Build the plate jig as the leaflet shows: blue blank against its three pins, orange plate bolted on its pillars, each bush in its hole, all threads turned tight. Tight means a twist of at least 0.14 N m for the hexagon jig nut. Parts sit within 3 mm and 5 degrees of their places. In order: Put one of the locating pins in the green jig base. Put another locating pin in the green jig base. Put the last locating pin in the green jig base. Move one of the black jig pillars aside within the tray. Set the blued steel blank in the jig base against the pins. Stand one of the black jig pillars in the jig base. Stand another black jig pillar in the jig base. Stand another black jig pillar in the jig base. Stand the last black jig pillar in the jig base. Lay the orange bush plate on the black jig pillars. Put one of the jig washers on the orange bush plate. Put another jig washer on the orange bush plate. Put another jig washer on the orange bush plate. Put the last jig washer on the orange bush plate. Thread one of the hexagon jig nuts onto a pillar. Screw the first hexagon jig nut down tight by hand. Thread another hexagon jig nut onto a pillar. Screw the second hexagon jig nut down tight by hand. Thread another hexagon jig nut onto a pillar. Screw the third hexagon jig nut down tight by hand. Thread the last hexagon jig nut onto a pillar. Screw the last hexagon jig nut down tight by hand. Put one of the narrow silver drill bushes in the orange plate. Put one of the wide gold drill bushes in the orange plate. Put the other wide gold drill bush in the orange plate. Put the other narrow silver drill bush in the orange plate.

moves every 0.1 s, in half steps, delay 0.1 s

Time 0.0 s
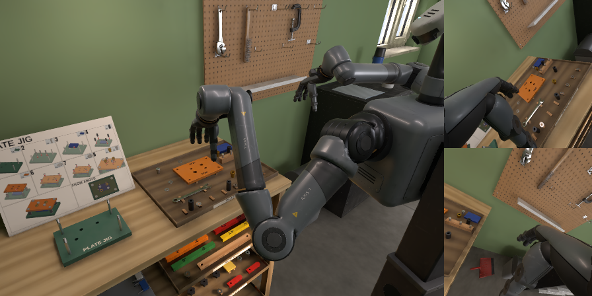C529 R583593521499600501467499594096t517487622i529606624m506607625r482607621e680564515 L487604443501600500533500405096t517513622i529394623m506393625r482393621e527619368

hold
R509496504499504502500
R526488512498510503500
R545482523498516503500
R564480533497522505500
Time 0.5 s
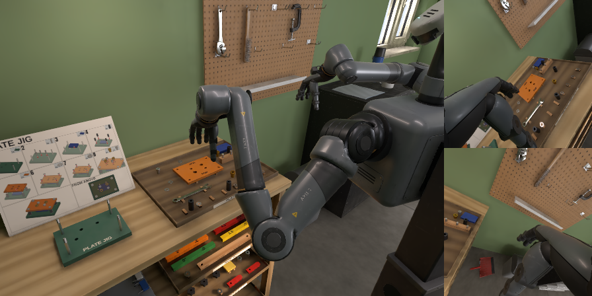C529 R587591523498600500472499596096t517487622i529606624m506607625r482607621e682564515 L487604443501600500533500405096t517513622i529394623m506393625r482393621e527619368

R582484540495528504500
R593488545495532504500
R597494546496534502500e579494476
R599500542494534501500e575492471
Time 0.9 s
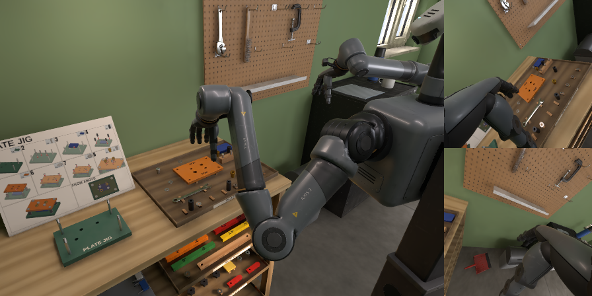C529 R604588531494600498493502600096t517487622i529606623m506607625r482607621e696564512 L487604444501600501533500405096t517513622i529394623m506393625r482393621e527619368

R600506538494532498500e573492467
R602512534495532497500
R603514530498532496500
R604516528496534495500
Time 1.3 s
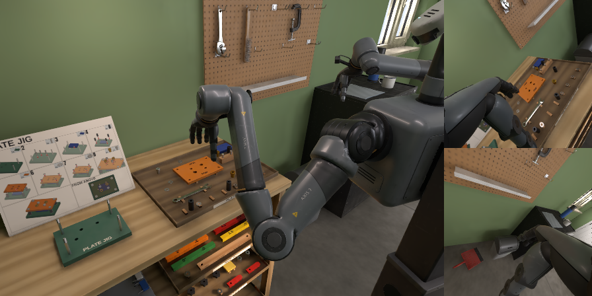C529 R626590539493600496517505598096t517487622i529606623m506607625r482607621e712562505 L487604444501600501533500405096t517513622i529394623m506393625r482393621e527619368

R603518523497532493500
R603520518498532492500
R603520516499530490500
R604520514499532490500
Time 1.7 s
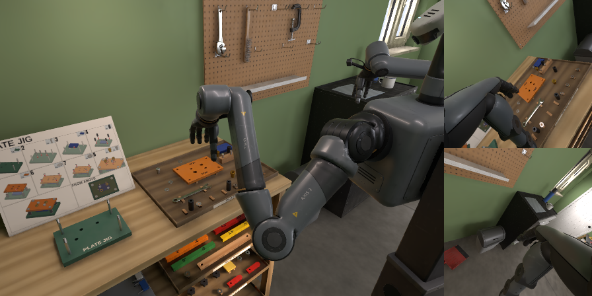C529 R648594544496600495540506591096t517487622i529606623m506607625r482607621e725560495 L487604444501600501533500405096t517513622i529394623m506393625r482393621e527619368

R603522511503530488500
R603522508506528484500
R603522511506526480500
R601522514508524477500
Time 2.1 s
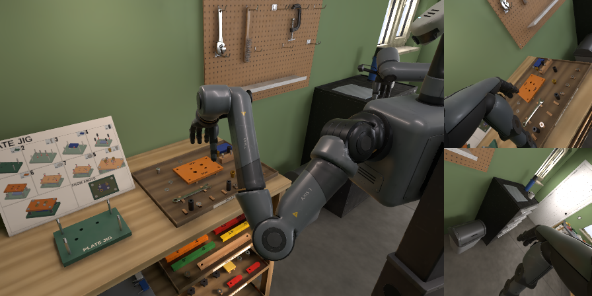C529 R671598546505600498559499580096t517487622i529606623m506607625r482607621e733556484 L487604443501600501533500405096t517513622i529394623m506393625r482393621e527619368

R599528518511518473500
R594532524513510470500
R583532527512504472500
R568532524509498475500
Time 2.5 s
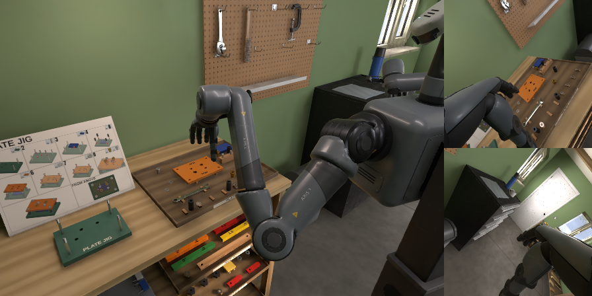C529 R692604551524597504566481572096t517487622i529606623m506607625r482607621e737554477 L487604443501600501533500405096t517513622i529394623m506393625r482393621e527619368

R547526517505494482500
R528516512502496489500
R516508506502498494500
hold
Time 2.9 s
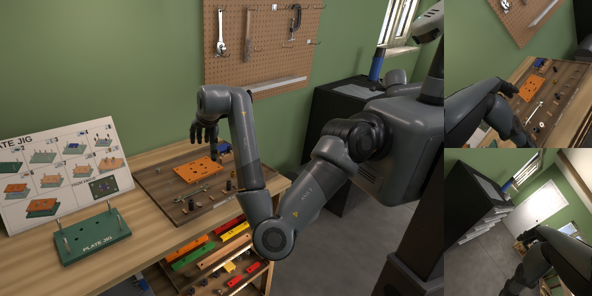C529 R702609554535593508562471573096t517487622i529606623m506607625r482607621e738555474 L487604444501600501533500405096t517513622i529394623m506393625r482393621e527619368

hold
hold
B503500505
B511500517
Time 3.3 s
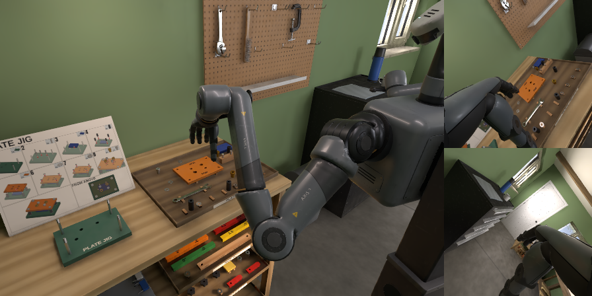C529 R702609554536593508561470573096t517487622i529606623m506607625r482607621e739555474 L487604443501600501533500405096t517513622i529394623m506393625r482393621e527619368

B521501534
R492504509 L495502504 B531501550
B538502561
B543503567
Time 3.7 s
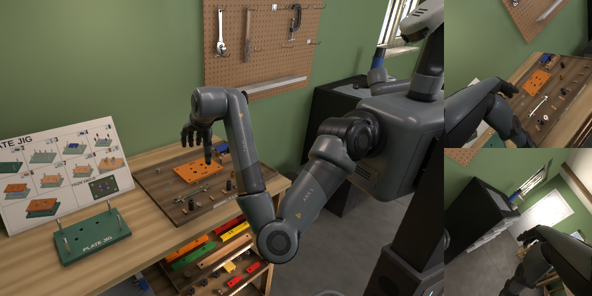C529 R682609571534593512553470579096t517487622i529606623m506607625r482607621e729555491 L480604436500600501543501410096t517513622i529394623m506393625r482393621e528619366

R496500502500500500500 B545503570
B544503567
R499498497 B539502560
B533502550
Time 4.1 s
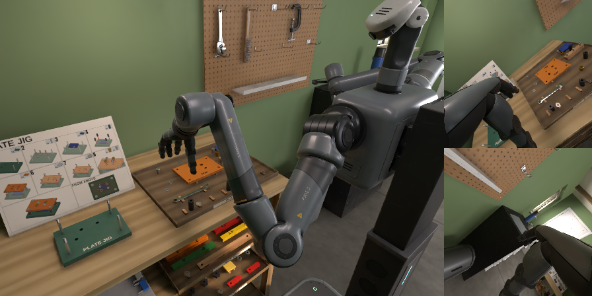C529 R637609595531593519535471589096t517487622i529606623m506607625r482607621e701555527 L468604422501600501560500420096t517513622i529394623m506393625r482393621e530619363

B525501536
R505498496 B514501520
R508496496 L506498499
R513496494
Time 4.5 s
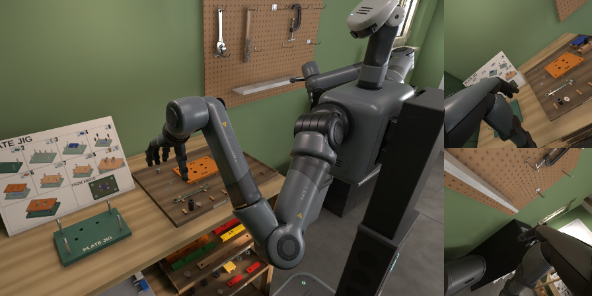C529 R615609604530593521527471592096t517487622i529606623m506607625r482607621e682555544 L463604416501600501568500426096t517513622i529394623m506393625r482393621e531619362

R509498497
hold
hold
hold
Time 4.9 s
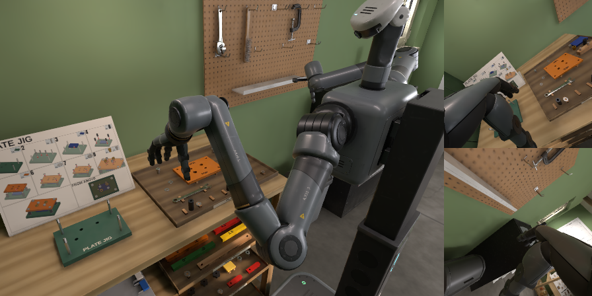C529 R618609603529593521527470592096t517487622i529606623m506607625r482607621e683554543 L464604416500600501567500426096t517513622i529394623m506393625r482393621e531619362

hold
hold
hold
hold
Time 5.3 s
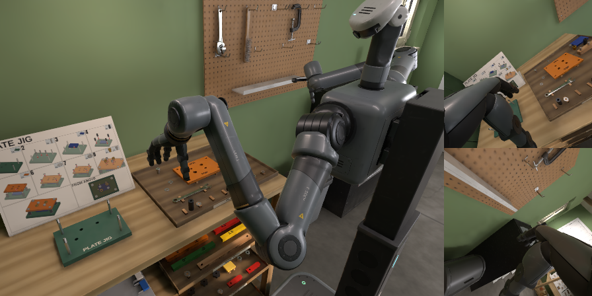C529 R618609603529593521527470592096t517487622i529606623m506607625r482607621e683555543 L464604416500600501567500426096t517513622i529394623m506393625r482393621e531619362

R499496502 L499498502 B500500500
R500484500e500484500 L500484500e500484500
R501468498e500466500 L500466500e500466500
R501454498e500456500 L501452498e498454499
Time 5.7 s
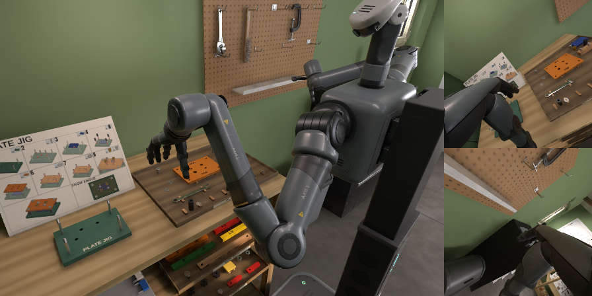C529 R617607603529593521527470592096t517487622i529606623m506607625r482607621e683553543 L464601416500600501567500426096t517513622i529394623m506393625r482393621e530618362

R500448500e501454498 L501448498e493454500
R500450500e501456498 L500452500e494456501
R500456500e500458500 L499458502e499458502
R500466500e499460502 L500466500e507460500
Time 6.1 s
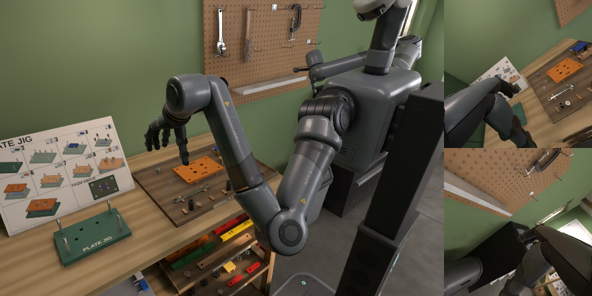C529 R617596603529593521527470592096t517487622i529606623m506607625r482607621e683544543 L464591416500600501567500426096t517513622i529394623m506393625r482393621e529608362

R500482500e498472503 L500480500e510474499
hold
L500500500
hold
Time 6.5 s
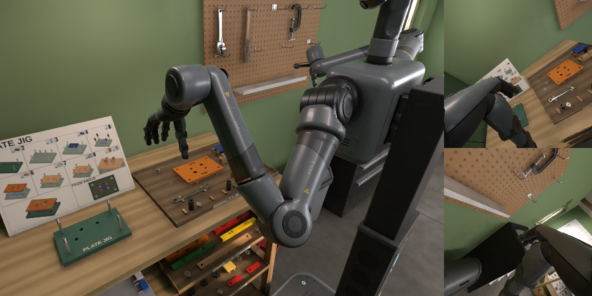C529 R617593603529593521527470592096t517487622i529606623m506607625r482607621e683538543 L464587416500600501567500426096t517513622i529394623m506393625r482393621e531603362

hold
hold
hold
Lr501513502
Lr504545493
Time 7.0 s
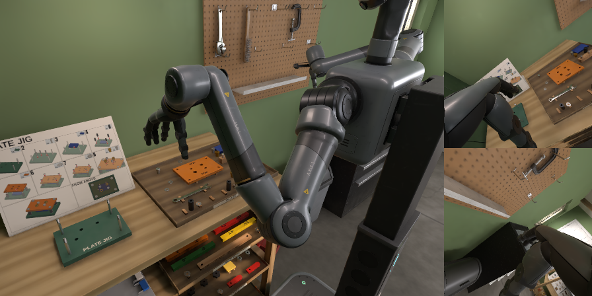C529 R617593603529593521527470592096t517487622i529606623m506607625r482607621e683538543 L464587416500600501567500426096t517513622i529394623m506393625r482394621e531603362

Lr505560469
Lr503546451
Lr501520457
hold
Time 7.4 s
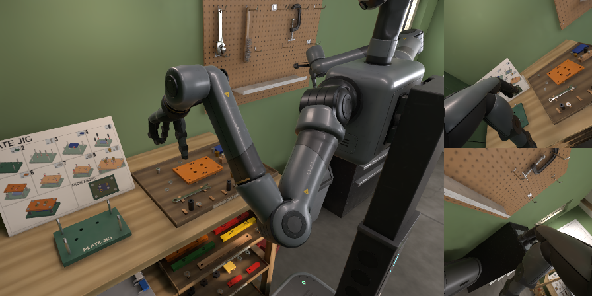C529 R617593603529593521527470592096t517487622i529606623m506607625r482607621e683538543 L464587416500600501567500426096t517513622i529394623m506393625r487458582e531603362

Lr500501492
Lt500499500i500501500m500501500r500500497
L499506512t500494502i499506501m500507500e504492491
L500514529t500488502i499511501m500512500e506482480
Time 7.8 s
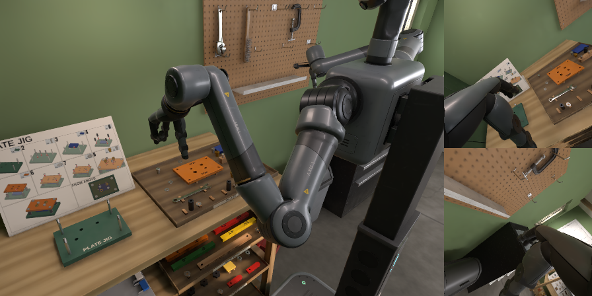C529 R617593603529593521527470592096t517487622i529606623m506607625r482607621e683538543 L464587416500600501567500426096t517513622i529395624m506394625r487460567e531603362

L499524548t500486501i499514501m500512500e501482484
L498532564t500489500i499512500m500512500
L500538579t500491499i499511500m500512500
L501542589502498501500t500489500i499511500m500512500
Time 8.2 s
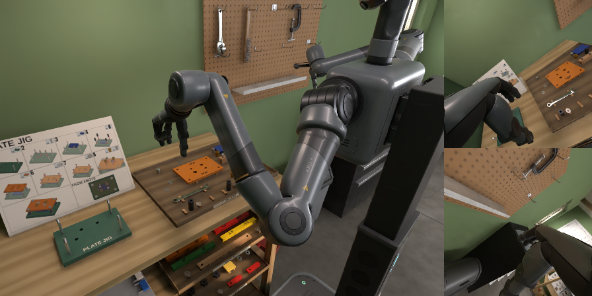C529 R617593603529593522527470592096t517487622i529606623m506607625r482607621e683538543 L464593427501600500567500426070t517497624i527412625m506410625r487460567e530600359

L506548595t500487500i499511500m500512500
L512550594502498501500t500488500i499511500m500512500e475512527
L518548592t500490500i499512500m500512500e476516532
L524548590502498501500t500491500i499506500m500510500e476512532
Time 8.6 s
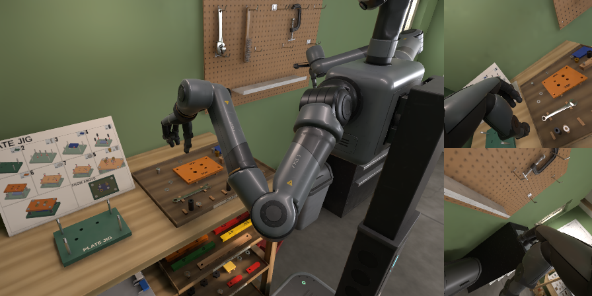C529 R617593603529593521527470592096t517487622i529606623m506607625r482607621e683538543 L466604447501600500568500427040t517482624i526426625m506426625r487460567e525600363

L531548590500496500500t500492500i499506500m500505500
L535550588t500498499i500504499m500502499r500500499
L536550587502498501500t500501500i500502500m500501500
L536548587502498501500t500499500i500501500
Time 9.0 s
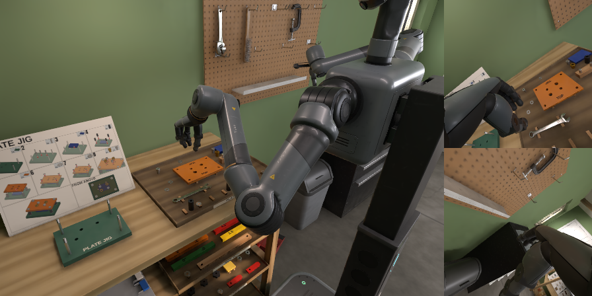C529 R617593603529593522527470592096t517487622i529606623m506607625r482607621e683538543 L473614466501600500570499428026t517475623i525434624m506433624r487460567e519602370

L538548588502498501500t501491498i500505499m500504499r500500499
L539550586t500497500i500501500m500501500r500500501
L539550586501498498500t500496499i500501499m500502499r500500501
L539548586501496498500t499502501i500497501m500499501
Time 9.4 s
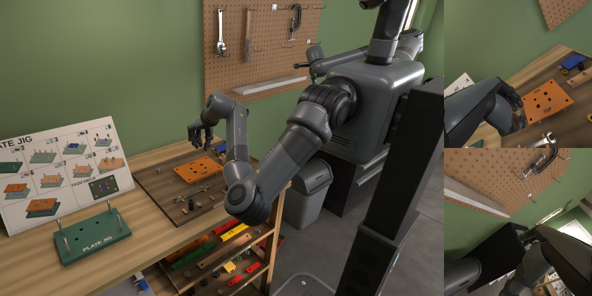C529 R617593603529593522527470592096t517487622i529606623m506607625r482607621e683538543 L481625485500600500571500429019t517471623i525436624m506435624r487460567e514606381

L539548586
L539550586502498501500
L539550586502498501500
L537548585
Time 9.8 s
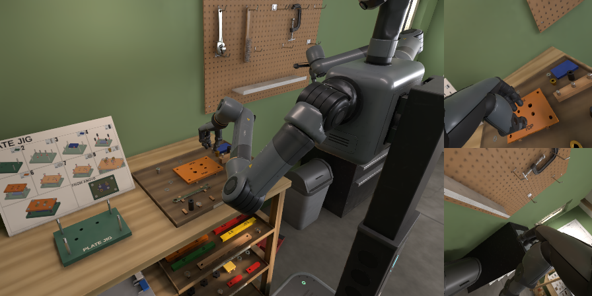C529 R617593603529593522527470592096t517487622i529606623m506607625r482607621e683538543 L490635504500600500572500431022t517472623i525434625m506434625r487460567e512612397

L535544577500498500500
L532540567
L524534554503498499500
L519530544503496499500
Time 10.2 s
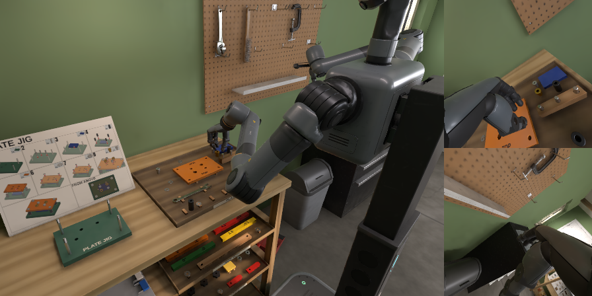C529 R617593603529593521527470592096t517487622i529606623m506607625r482607621e683538543 L498645520500600499573499432022t517472624i525434625m506434625r487460567e515616412

L513524531
L510518521
L507514512
L502512504500498500500
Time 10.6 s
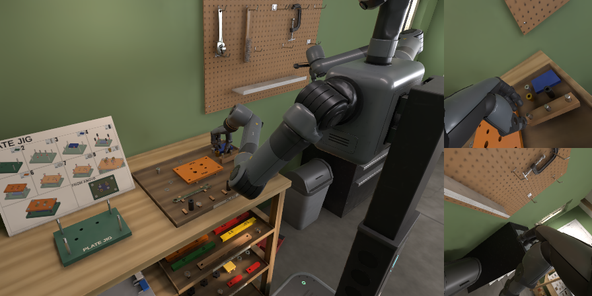C529 R617593603529593521527470592096t517487622i529606623m506607625r482607621e683538543 L500649526500600500574500433022t517472624i525434625m506434625r487460567e517617419

L500508500
L500506500
hold
hold
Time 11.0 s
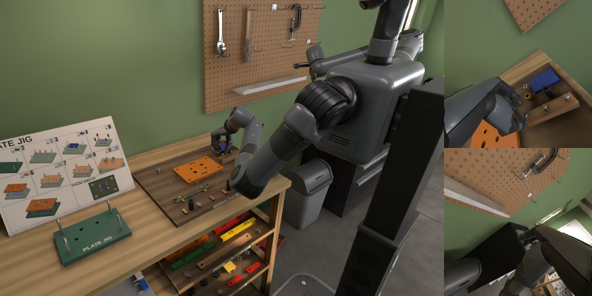C529 R617593603529593521527470592096t517487622i529606623m506607625r482607621e683538543 L501651526500600500575500433022t517472624i525434625m506434625r487460567e518618420

hold
L502510501
L503518502
L503524502
L503524502
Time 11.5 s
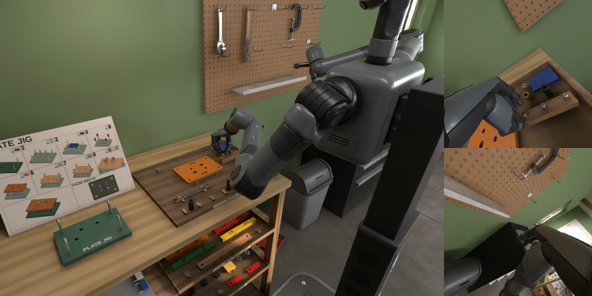C529 R617593603529593521527470592096t517487622i529606623m506607625r482607621e683538543 L501653526500600500575500433022t517472624i525434625m506434625r487460567e518618420

L503522499
L500514500
hold
hold
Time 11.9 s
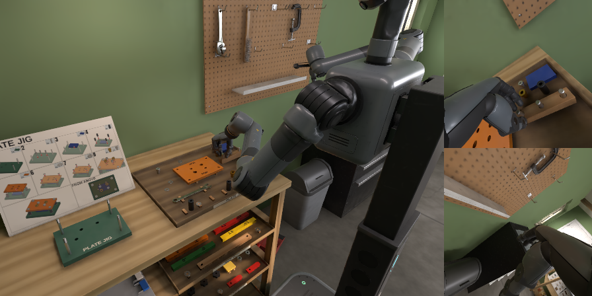C529 R617593603529593521527470592096t517487622i529606623m506607625r482607621e683538543 L501657527500600500574500433022t517472624i525434625m506434625r487460567e519619419

Lt500497500i500505500m500504500
Lt500495500i499507500m500506500
Lt500495500i499507499m500506499
Lt500496500i499507499m500506499
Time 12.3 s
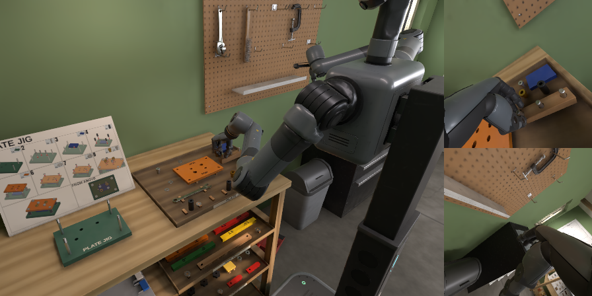C529 R617593603529593521527470592096t517487622i529606623m506607625r482607621e683538543 L501657527500600500574500433014t517469624i525439625m506439625r487460567e519619419

Lt500496500i499506500m500505500
Lt500496500m500504500
Lt500496500i500505500m500505500
Lt500499500i500502500m500501500
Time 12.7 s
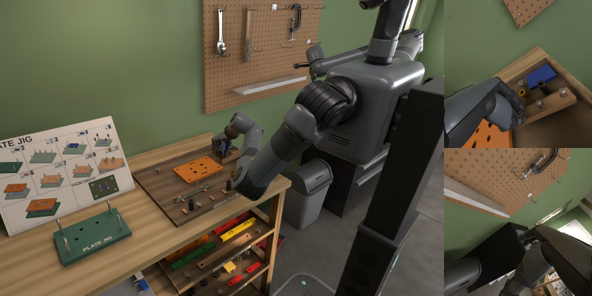C529 R617593603529593521527470592096t517487622i529606623m506607625r482607621e683538543 L501657527500600500574500433004t517465624i524445625m506444625r487460567e519619419

Lt501496499i500503499m500501499r500500499
Lt501491497i500504498m500503498r500500497
Lt501491497
Lt501494498r500500497
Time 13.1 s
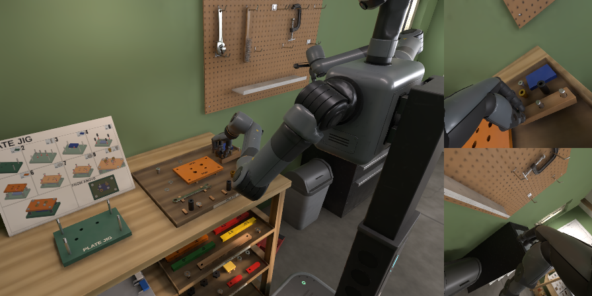C529 R617593603529593521527470592096t517487622i529606623m506607625r482607621e683538543 L501658527500600500574500433001t517463623i524447625m506445624r487460565e519619419

Lt500494498i500504498m500504498r500500497
Lr500500497
Li500504499r500500497
L500498500
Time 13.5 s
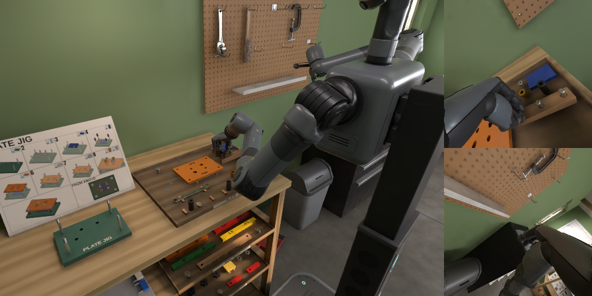C529 R617593603529593521527470592096t517487622i529606623m506607625r482607621e683538543 L501658527500600500574500433000t517463623i524447624m506445624r487460561e519619419

L500488500t501493498r500499497
L501472498
L498454496500502500500r500499498
L491444492t501492498r500499498
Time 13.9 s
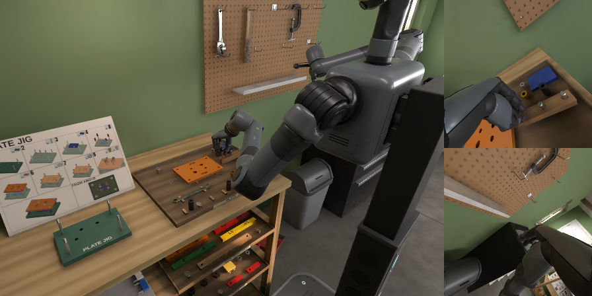C529 R617593603529593521527470592096t517487622i529606623m506607625r482607621e683538543 L501654527500600500574500433000t517463623i524447625m506445624r487459558e519618419

L473444475e478486483
L455450456r500499499e473484465
L436466438500496500500i500504498m500505498e477486448
L426478427500492500500
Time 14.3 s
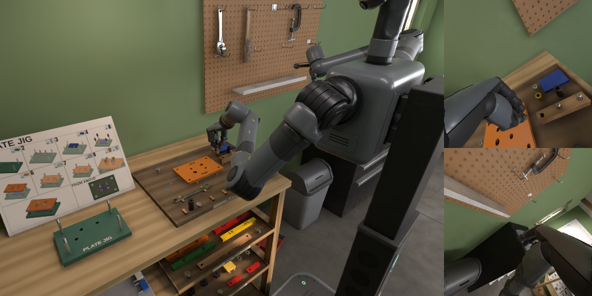C529 R617593603529593521527471592096t517487622i529606623m506607625r482607621e683538543 L494643520500600500574500433000t517463623i524447625m506445624r486457556e515616416

L421488423500490500500t501492497
L421492423499490502500t501490497i500505499
L421492423499490502500
L421492423500490500500e492478444
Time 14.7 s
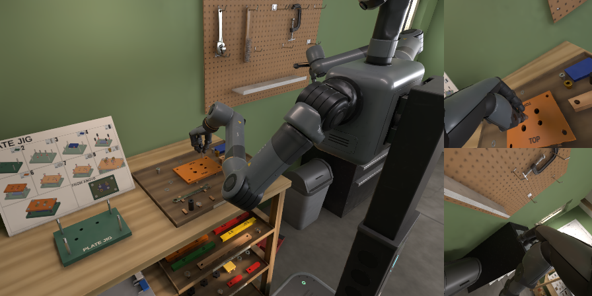C529 R617593603529593521527470592096t517487622i529606623m506607625r482607621e683538543 L477640504500600500579500438000t517463623i524447625m506446624r486457556e512613402

L420494422500488500500e492476447
L420494422499488502500e494476451
L421494423499490502500
L421492423500490500500
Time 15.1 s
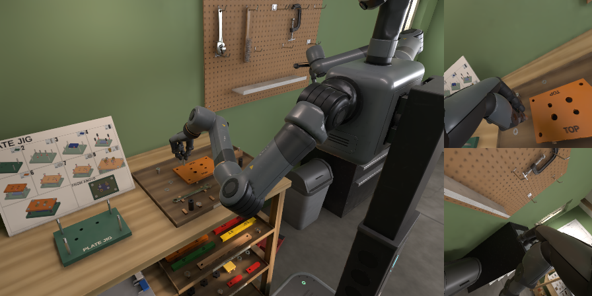C529 R617593603529593521527470592096t517487622i529606623m506607625r482607621e683538543 L459639487500600500584500445000t517463623i524447625m506446624r486457556e511608391

L421492423500490500500
L420492425500490500500
L418494424499490502500
L421494423499490502500
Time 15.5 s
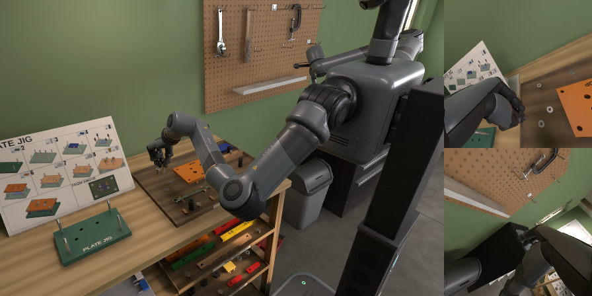C529 R617593603529593521527470592096t517487622i529606623m506607625r482607621e683538543 L442637471500600500587500451000t517462623i524447625m506446624r486457556e510604383

L421492423500488500500
L421492423500488500500e489474483
L421492423500490500500
L421492423499490502500
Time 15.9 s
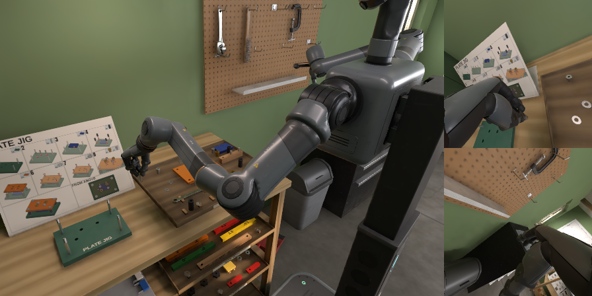C529 R617593603529593521527470592096t517487622i529606623m506607625r482607621e683538543 L425636455500600500591500459000t517462623i524447625m506446624r486457556e509599379

L418492424499490502500
L422496426500490500500
L420500425502490501500
L423508427501490503500
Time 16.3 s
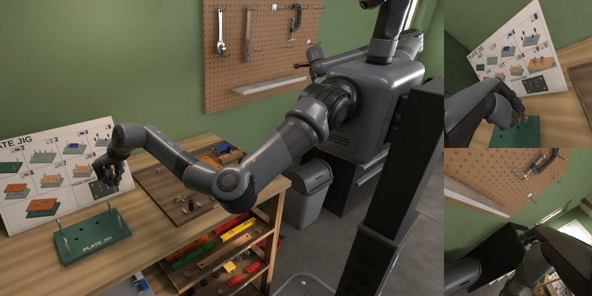C529 R617593603529593521527470592096t517487622i529606623m506607625r482607621e683538543 L407635438500600500594500465000t517462623i524447625m506446624r486457556e505594379

L436522438499490502500
L452536453499488502500
L473548475499488502500
R502500501 L489548491499490502500
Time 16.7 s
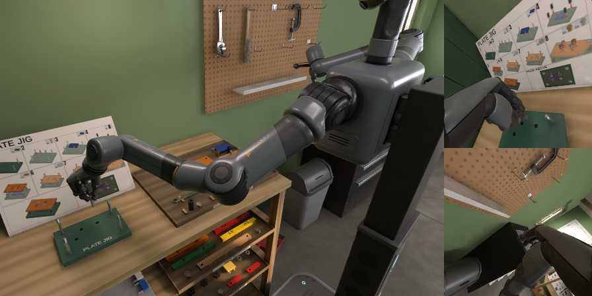C529 R617593603529593522527470592096t517487622i529606623m506607625r482607621e683538543 L394641426500600500596500473000t517462623i524447625m506446624r486457556e501592384

L498542499t500491497
L502530501
L502520501
L500514500
